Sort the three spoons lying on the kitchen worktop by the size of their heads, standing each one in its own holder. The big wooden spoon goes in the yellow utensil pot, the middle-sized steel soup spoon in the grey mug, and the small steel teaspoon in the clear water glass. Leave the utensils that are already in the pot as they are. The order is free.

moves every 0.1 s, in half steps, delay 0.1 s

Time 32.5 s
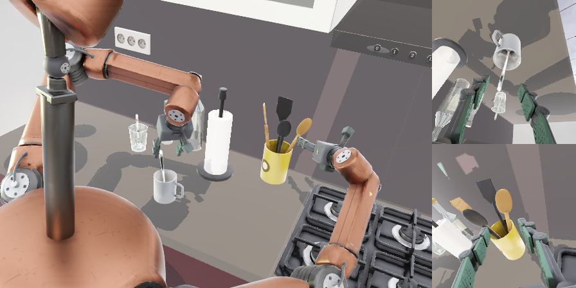C531 R596664534484531594597520510060e576682401 L479673521484586549405499469060e409604517

done
